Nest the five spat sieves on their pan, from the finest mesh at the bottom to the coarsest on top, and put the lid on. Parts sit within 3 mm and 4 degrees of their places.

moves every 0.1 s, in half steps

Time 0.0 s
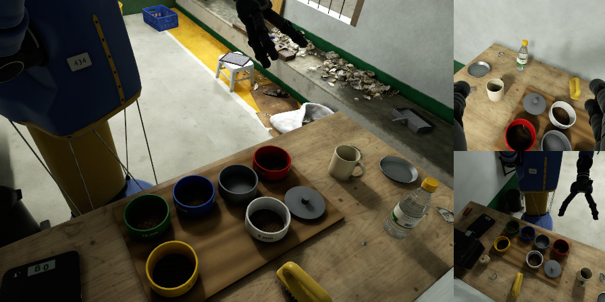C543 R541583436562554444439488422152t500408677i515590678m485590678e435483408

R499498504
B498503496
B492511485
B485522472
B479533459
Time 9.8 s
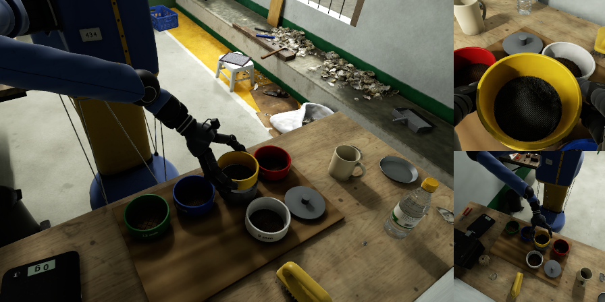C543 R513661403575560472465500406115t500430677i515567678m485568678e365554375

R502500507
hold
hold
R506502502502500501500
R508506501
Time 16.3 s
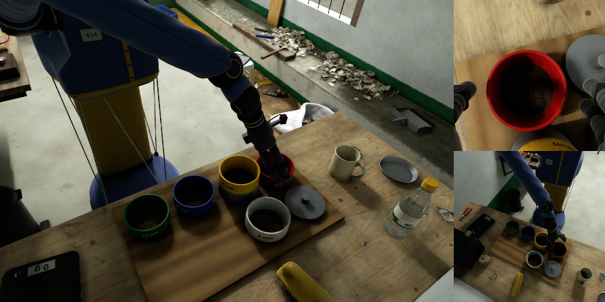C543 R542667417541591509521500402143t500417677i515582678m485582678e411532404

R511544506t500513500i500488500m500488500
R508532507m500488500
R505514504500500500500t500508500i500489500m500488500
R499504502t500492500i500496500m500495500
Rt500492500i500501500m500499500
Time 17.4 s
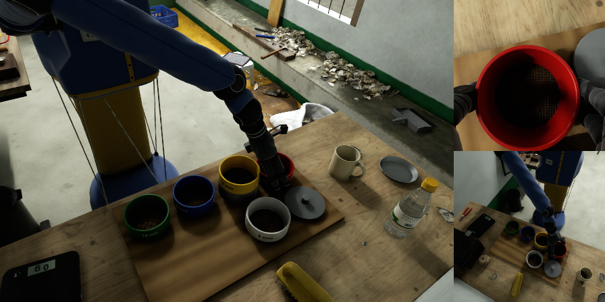C543 R544675417541591509521500402115t500428678i515565679m485565678e414537404

R501488503t500515501
R503472503i500488500
R504452506500502500500
R508430509500506500500t500514501i500489500m500487500e496462518
R510418509500510500500t500513501i500490500m500488500
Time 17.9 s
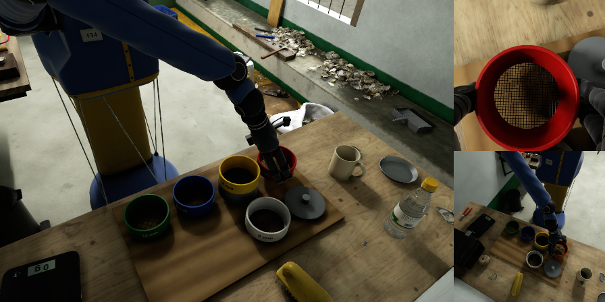C543 R545666418542591508519500402114t500428677i515564679m485565678e413531406

R506416508500514500500t500512501i500491500m500489500
R496428501500518500500t500511501
R483442494500518500500t500510502i500492501m500490501
R464460486499518502500t500509502i500493501m500491501
R447472475500520500500t500508501i500494500
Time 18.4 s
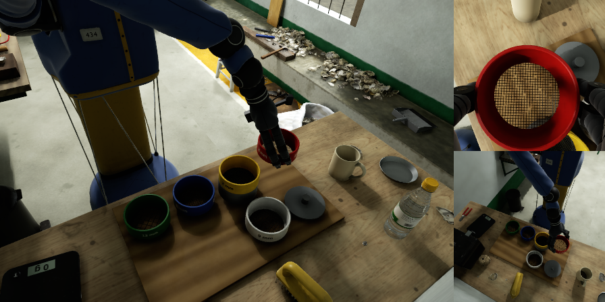C543 R542649416542591501503500400115t500427677i515565679m485565678e406520408

R429484466500522500500t500509501i500493500
R416492460500522500500t500512501i500491500m500489500
R416500460499520502500
R425508465499518502500e450492480
R443512473499512502500t500511502
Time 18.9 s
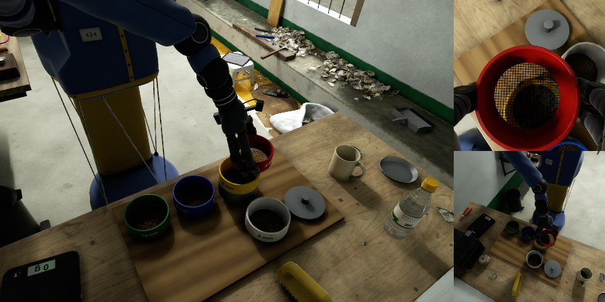C543 R520648406542590493483500401115t500428677i515565678m485565678e389515402

R462514481499508502500t500510502i500492501m500490501
R480512491t500509502
R492504498i500493500
Rt500510501i500492500
Rt500512501i500490500m500488500
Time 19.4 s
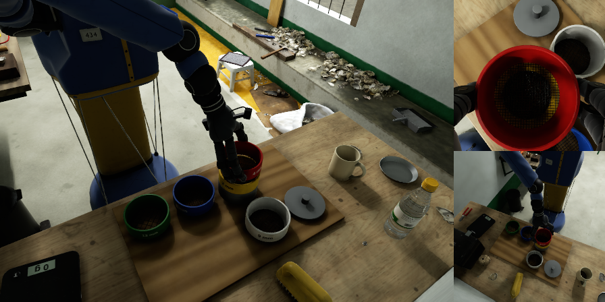C543 R515651402541591491479500402115t500428677i515565678m485565678e385516399

Rt500513501
R501500503t500512501
R501508503t500511502i500491501m500489501
R501514503t500510502i500492501m500490501
R501514503t500509502i500493501m500491501
R499512504t500509501i500493500
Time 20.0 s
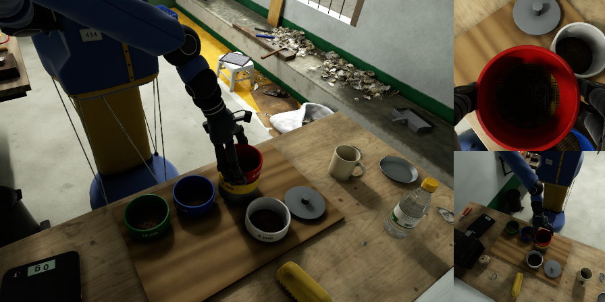C543 R515654402541591491479500402115t500427677i515565679m485566678e386518399

R497508503t500511501i500491500m500489500
R497506503t500506501i500495500m500494500
R499504504t500499500i500500501m500500501
Rt500498500i500502500m500502500
Rt500497500i500503500m500503500
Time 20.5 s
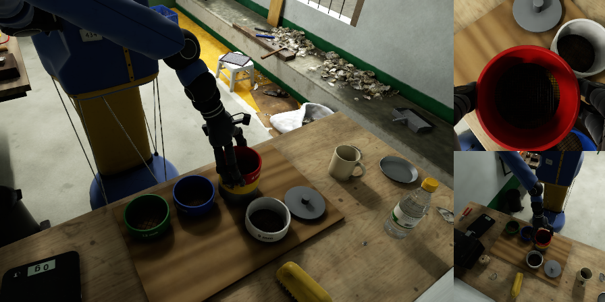C543 R514656403541591491479500402120t500425677i515567678m485568678e386519398

Rt500496500i500504500m500503500
Rt500493500i500509500m500509500
Rt500491500i500514500m500513500
Rt500494500m500511500
hold
hold
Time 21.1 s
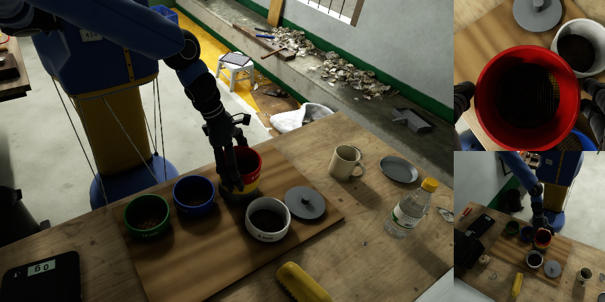C543 R514656403541591491479500402143t500416677i515582679m485582678e386519398

R497498503t500501500
R484496505
R468494509
R450492513
R439492514e443506473
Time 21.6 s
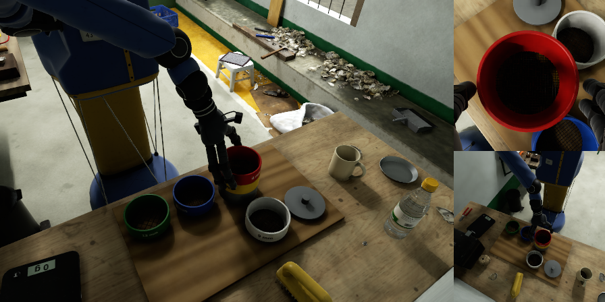C543 R507655404541591491479500402143t500417677i515582679m485582678e381517397

R434494502499496496500e422526456
R431498486501492492500e408530453
R426502468500484487500
R425504459499478483500
R429508454500476481500
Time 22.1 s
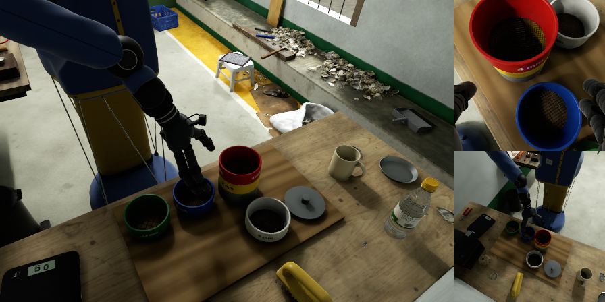C543 R488655398551586495490500400143t500417677i515582679m485582678e352524385

R436514456500476481500e378556463
R455518464500482485500e408552472
R472522476499486489500e438550478
R487528487500492494500
R499526496501496496500e483546480
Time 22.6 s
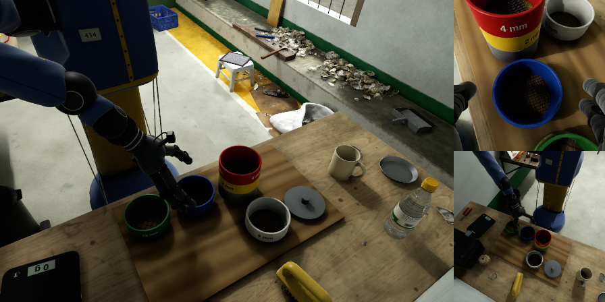C543 R477661390561579504506500400143t500417677i515582679m485582678e331536378

R503516499e490538484
hold
hold
hold
R506510506498500499500
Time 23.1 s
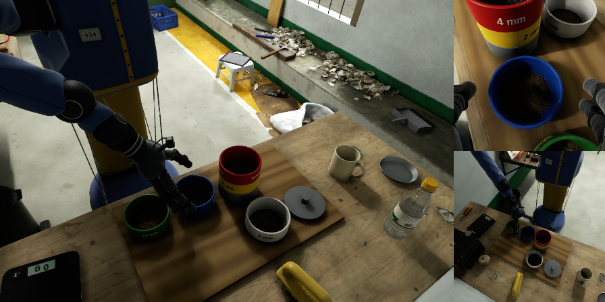C543 R477663389562579505507501400143t500417677i515582679m485582678e329540377

R513524506
R517538506
R518542504t500504500i500497500m500496500
R513536504t500512500i500489500m500488500
R510524503m500488500
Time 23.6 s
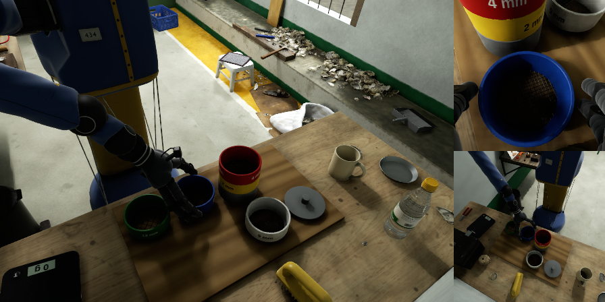C543 R481673390562579504507500400134t500421677i515578679m485577678e336547374

Rt500509500i500490500m500489500
R501500504t500499500i500497499m500495500
Rt500491500i500496500m500496500
R501498503499500502500t500493500i500501500m500499500
Rt500506501i500495501m500494501
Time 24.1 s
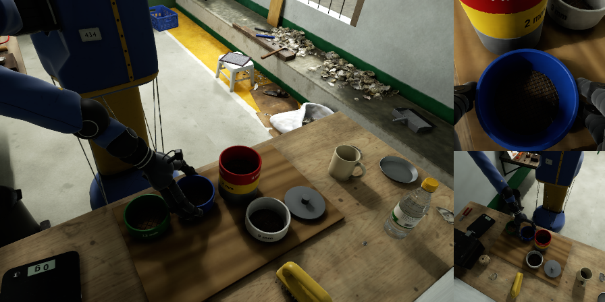C543 R481675390561579504507500400124t500421677i515569678m485567678e337548374

Rt500516502i500490501m500490501
Rt500520501i500486500m500486500
Rt500515501i500490500m500486500
Rt500516500i500489500m500485500
R499494502
R499480502
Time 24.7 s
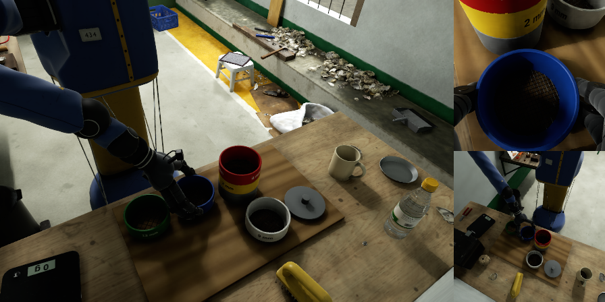C543 R481675390561579504507500400114t500428677i515564679m485566678e337547374

R499464504t500514501e489480507
R497442503500502500500t500513502i500491501m500487501e484466512
R495426503500506500500t500511502m500489501e476460515
R494410500500510500500t500510501i500493500m500490500e472452520
R493404502500514500500m500489500e474448523
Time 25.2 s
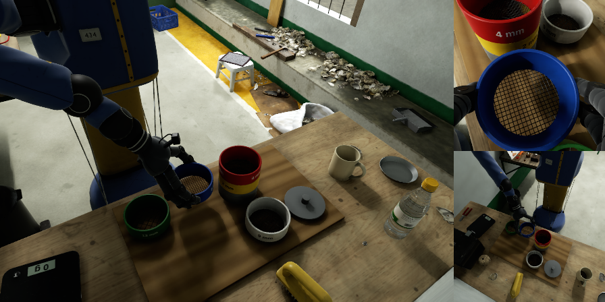C543 R480659389562579501503500400115t500428677i515565679m485566678e332537378

R499408504499516502500t500511501e484448524
R510418507499516502500m500489501e499452523
R525434512500516500500t500510502i500494501m500491501e520458521
R540448519500518500500t500508502i500495501m500492501e541464517
R557464527499520502500t500508501i500495500m500491500e568470518
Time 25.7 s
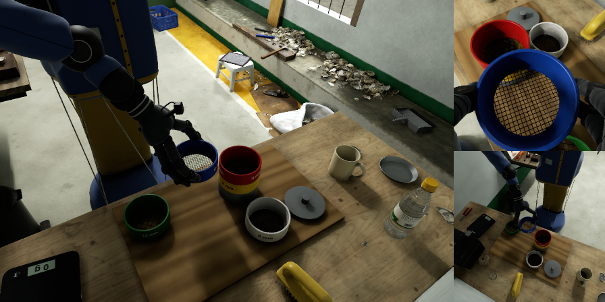C543 R484639391561579492487500401115t500428677i515565679m485566678e335523384

R572476532498520499500t500510501i500493500m500489501e589474518
R585488536498518499500t500513501i500490500m500486501e605482519
R586500538498518499500m500487501e613490522
R581508537500514500500i500492501e605498521
R568510530500512500500t500511502m500488501
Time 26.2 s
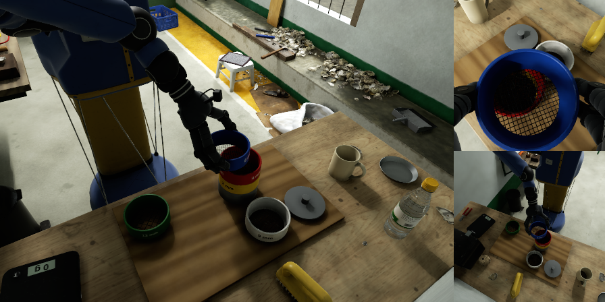C543 R506637399558579482470500405115t500428677i515565678m485566678e363518391

R548512522498508499500t500510501i500493500m500489500
R531512516499504497500
R514504509t500511501i500493500
R503500505
Rt500509501i500495501m500492501
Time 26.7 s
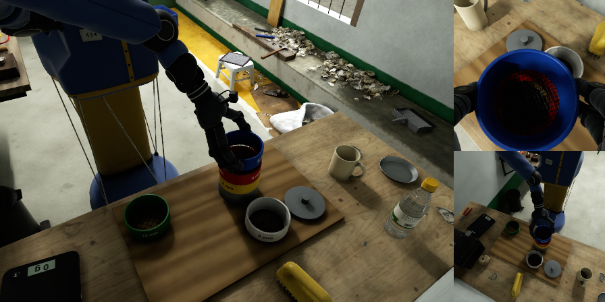C543 R514640402558579479466500406115t500428677i515564678m485566678e372519392

Rt500508501
R503498505t500507501i500496501m500493501
R503506505499500502500t500508501i500494500m500490501
R503514505t500510501i500492500m500488500
R503516505499500502500t500512501i500491500m500487500
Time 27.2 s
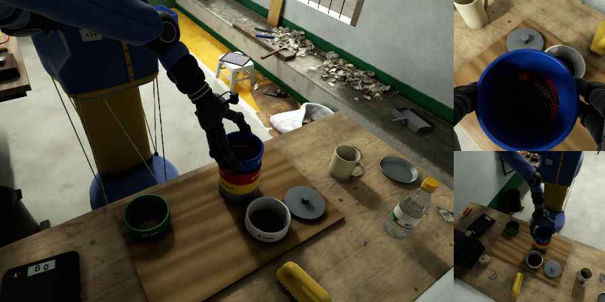C543 R514642403557579479466500406115t500428677i515565678m485566678e374520392

R501512503m500488501
R499508502t500511502i500493501m500490501
R499506502t500508501i500496500m500493500
R499504502t500502500i500498500m500497500
R501502504t500499500i500501500m500501500
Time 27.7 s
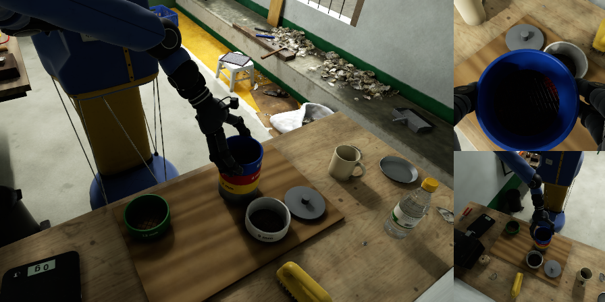C543 R514645402557579479466499406116t500427677i515565678m485566678e375522392

R501500504t500498500i500502500m500502500
Rt500497500i500503500m500503500
Rt500496500i500504500m500504500
Rt500490500i500513500m500512500
Rt500492500i500514500m500513500
Rm500510500
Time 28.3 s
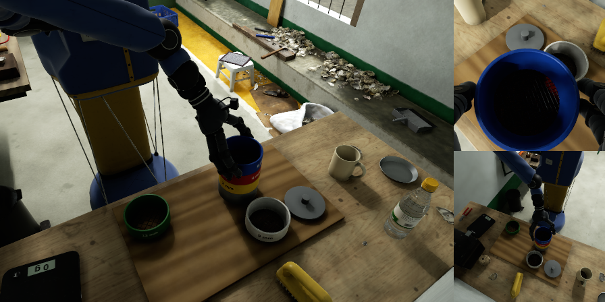C543 R514645403557579479466499406138t500417676i515577679m485578678e375522392

hold
hold
hold
R504482501
R506464500t500501500
R508450501e494476513
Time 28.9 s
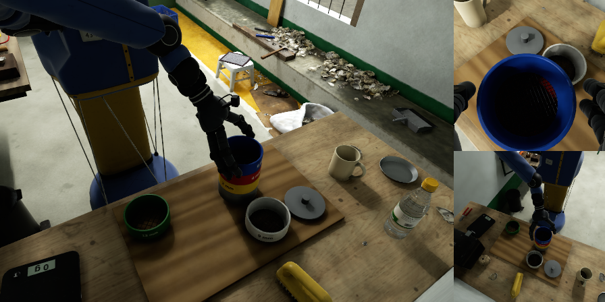C543 R515642402557579479466499406144t500416676i515582678m485582678e374520392

R511446499
R517458493499500502500
R522476484501500504500
R533494471502500507500
R543508459503500509500
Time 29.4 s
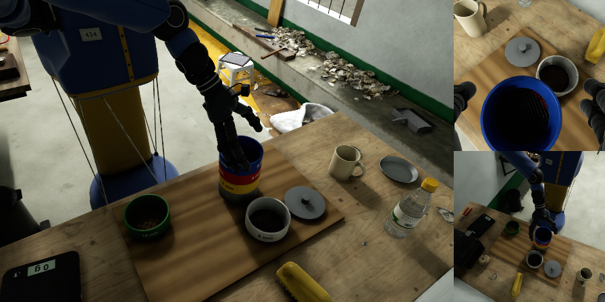C543 R520634398555581480466499406143t500417676i515582678m485582678e377517395

R551522447506500514500
R552534437507502517500e573534509
R547544433506502519500
R539550437506500521500
R525554441505500518500
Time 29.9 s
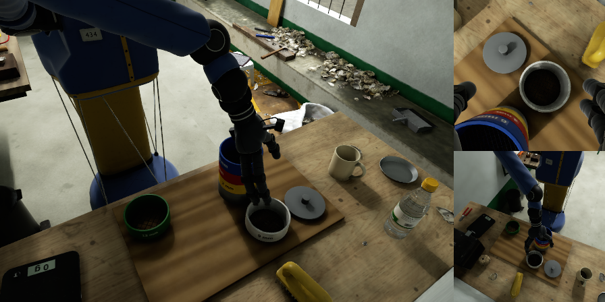C543 R532645380540591486466500406143t500417676i515582678m485582678e395526398

R514556450503502516500
R497556463502502513500
R488556479503500509500
R487546489502500507500
R493534496
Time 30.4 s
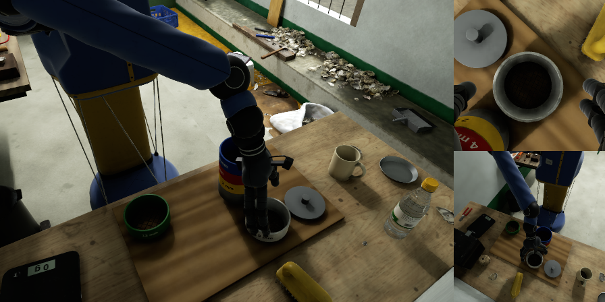C543 R532661371529595490466501406143t500417676i515582678m485582678e404536398

R499516502
hold
hold
hold
hold
hold
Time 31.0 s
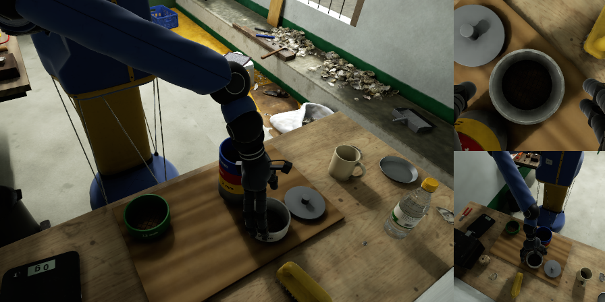C543 R531663371529595490466500406143t500417676i515582678m485582678e405537397

R502512501
R504526501
R506540500
R509542499t500504500i500496499m500495500
R508538501t500512500i500489499m500487500
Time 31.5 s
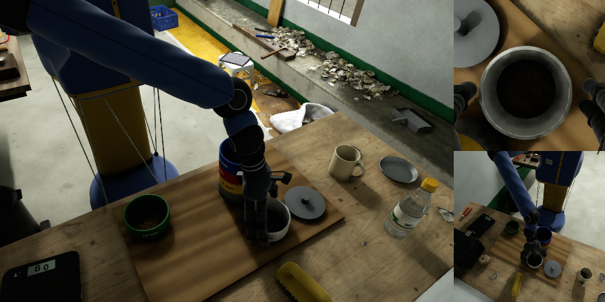C543 R533673370529595490466500406138t500419676i515579678m485579678e408543397

R506524502i500488500m500487500
R501508503t500509500i500489500m500489500
R499500504t500493500
Rt500494501i500499501m500499501
Rt500503502i500497501m500496501
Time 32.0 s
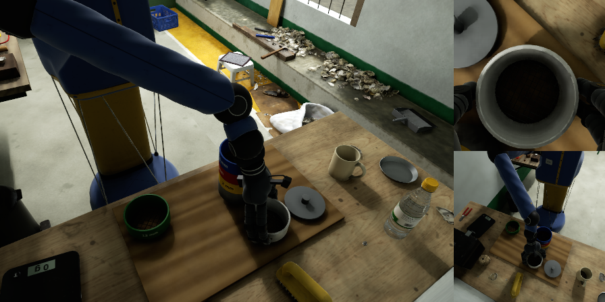C543 R533675370529595490466500406123t500422677i515568678m485567678e409545396

Rt500517502i500488501m500488501
Rt500519501i500486500m500486500
Ri500486500m500485500
Rt500515501i500486500
R501494503
R501478503
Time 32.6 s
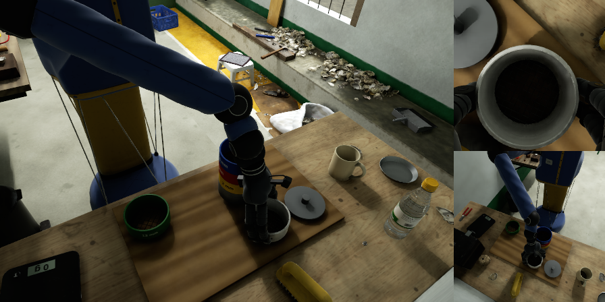C543 R533675370529595490466500406115t500428677i515565678m485565678e409545396

R501458503i500487500m500487500
R502434501500502500500
R502414501t500514501i500489500m500488500
R502400501500504500500t500513501
R502392501500504500500t500512501m500489500
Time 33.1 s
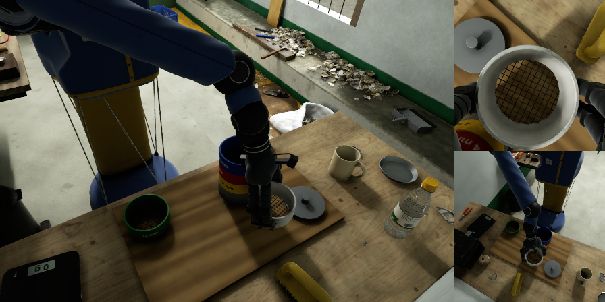C543 R534654370529595489464500407115t500428677i515565678m485565678e406535399

R500390506499506502500t500511501i500490500
R496394513499506502500t500510501i500491500m500491500
R489408526500506500500t500509502i500492501
R482424536500506500500t500508502i500493501m500493501
R473446550499506502500t500507502i500494501
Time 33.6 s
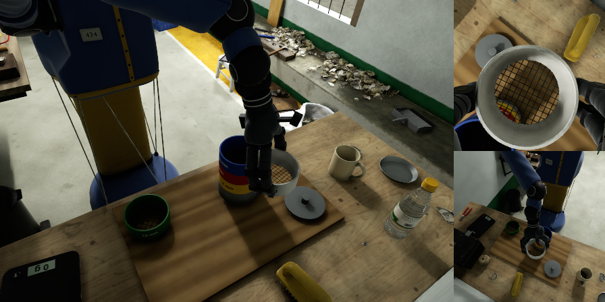C543 R531629375529595487458500409116t500427677i515565678m485565678e400520405

R465466564499506502500t500507501m500494501e475464511
R456484578502506501500t500510501i500491500m500491500e467470504
R449498586502506501500t500514501i500488500m500488500
R450508585t500515501i500487500m500487500
R459512575501502503500i500488501
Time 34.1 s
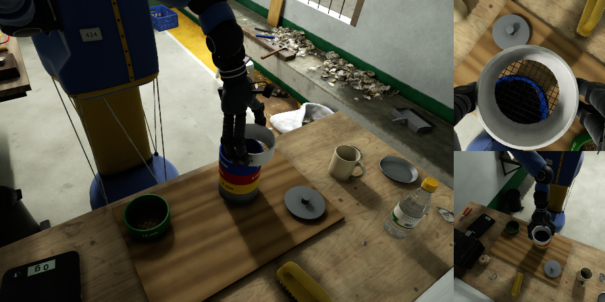C543 R518627396528595485454500411115t500427677i515565678m485565678e390511406

R471516556501502503500t500512502i500490501m500489501
R482514536t500511502i500491501m500491501
R489508520t500509501
Ri500492500
Rt500511501i500490500m500490500
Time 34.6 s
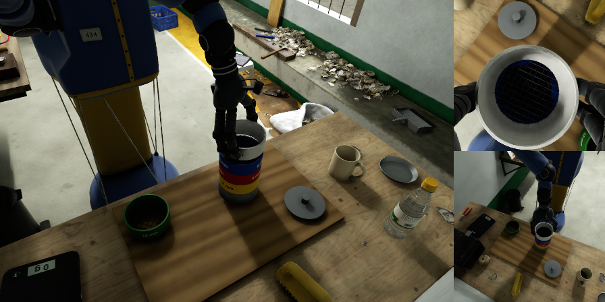C543 R514630403527595486453500412115t500427677i515565678m485565678e388510405

R501498503
hold
Rt500510502i500492501
R501500503t500509501m500492500
R501508503t500508501i500493500
R501514503m500493500
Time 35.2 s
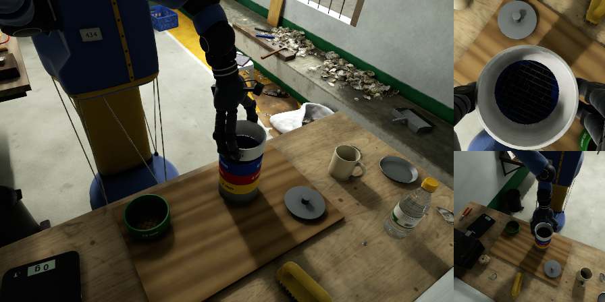C543 R514631403527595486453500412115t500427677i515565678m485565678e389511405

R499514502
R499510502i500494501m500493501
R499508502t500507502
R501506503t500504500i500497500m500497500
R501504503t500499500i500499500m500499500
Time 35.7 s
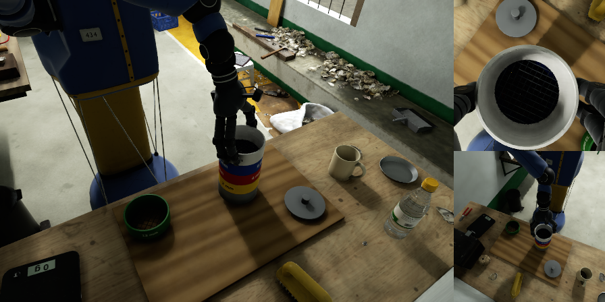C543 R514635402527595486453500412116t500427677i515565678m485565678e389513404

Rt500499500i500501500m500501500
Rt500497500i500503500m500503500
Rt500497500i500504500m500504500
Rt500493500i500509500m500510500
Rt500491500i500514500m500515500
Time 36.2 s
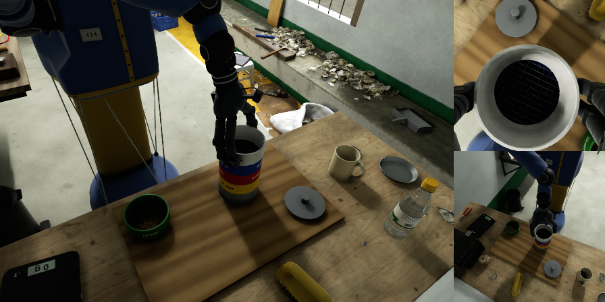C543 R514636402527595486453500412126t500422676i515570678m485570678e389513404

Rt500494500i500512500m500512500
hold
Rt500501500
hold
R491498508
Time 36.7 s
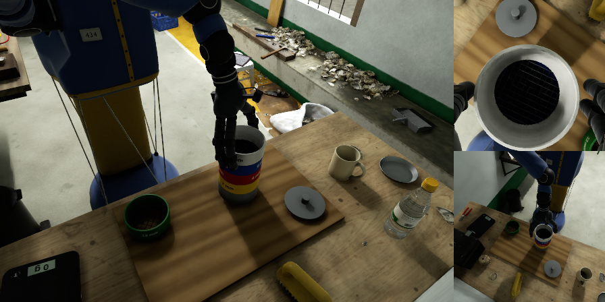C543 R514635402527595486453500412143t500416676i515582678m485582678e389513404

R476496515
R463492524
R453492529
R446496523498502499500e461488492
R442504511497504497500e456492488
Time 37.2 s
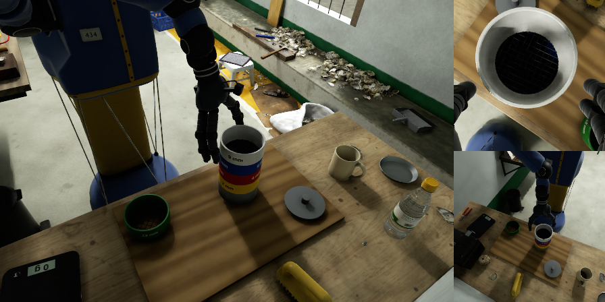C543 R502635408528595484452499412143t500416676i515582678m485582678e381510402

R434514496496508494500e446500478
R422522481490514491500e435506473
R415528470486520485500e431508472
R412530465485524482500e435510473
R416532460483524482500e445514476
